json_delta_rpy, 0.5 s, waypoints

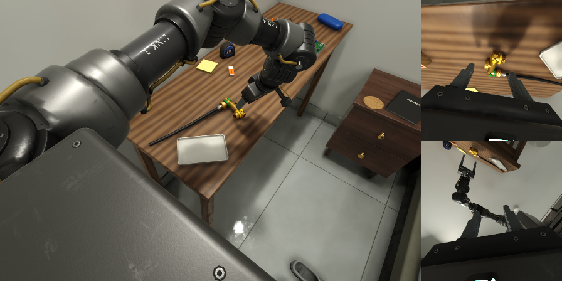R 473 -219 223, -9 99 -11, -78 -14 -61, 50. L 640 297 92, 11 40 -91, -96 27 0, 75. Camera 108 45 644, 46 37 -81, 62 -78 0

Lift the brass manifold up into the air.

{"right": {"position": {"x": -0.5, "y": 0.2, "z": 0.2}}, "left": {"position": {"x": -1.3, "y": 0.1, "z": -9.2}, "rotation": {"roll": 0.3, "pitch": -0.4, "yaw": 0.0}}}
